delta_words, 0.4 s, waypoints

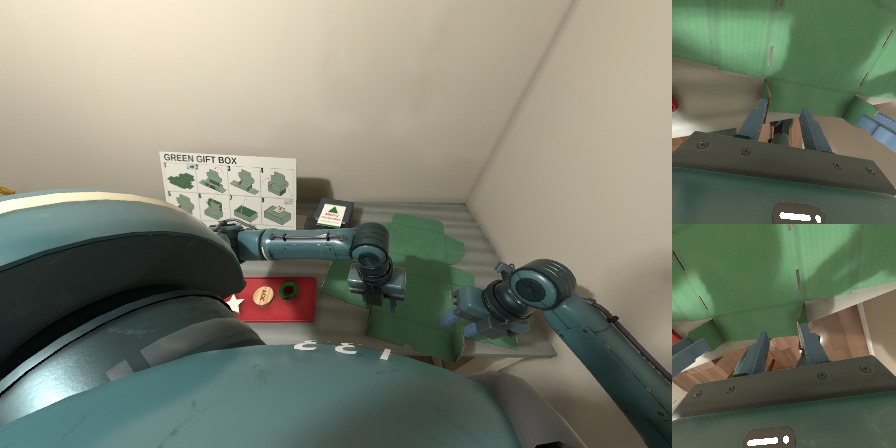R 266 502 190, -21 98 7, 93 22 -29, 43. L 106 502 239, 22 97 -6, 93 -23 -28, 46. Base. Head 36 45. Camera 1367, 0 71 71, 100 0 0

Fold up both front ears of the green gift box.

R left 26 down 38 away 8 tipaway 4 tipleft 16 close 18 L right 26 down 40 near 8 tipnear 5 tipright 15 close 20 B500500500 E497499
